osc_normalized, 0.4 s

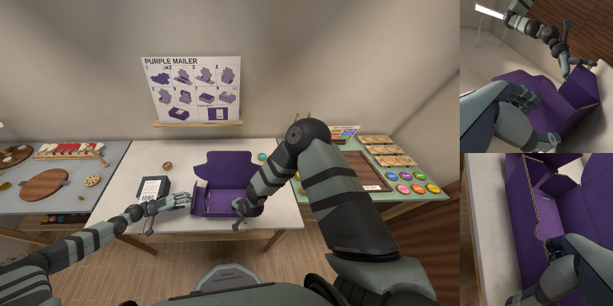R 374 -79 24, -18 -13 -98, 87 44 -22, 74, tips 13 -5 104, 17 82 106, 4 82 105, -11 84 102. L 431 152 69, 22 -73 -64, -9 64 -76, 50, tips 13 -8 104, 17 -71 106, 3 -71 106, -11 -71 102. Base. Camera 127 -8 727, 66 -8 -75, -11 -99 0

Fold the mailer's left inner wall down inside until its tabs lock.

[-0.002, -0.001, -0.001, 0.005, 0.007, -0.005, -0.99, 0.000, 0.000, 0.000, 0.000, 0.006, -0.003, -0.001, 0.015, -0.001, 0.000, 0.000, 0.000, -0.022, -0.168, -0.071, 0.000, 0.000, 0.000, -0.22, 0.000, 0.000, 0.000, 0.000, 0.000, 0.000, 0.000, 0.000, 0.000, 0.000, 0.000, 0.000, 0.000, 0.000, 0.000]
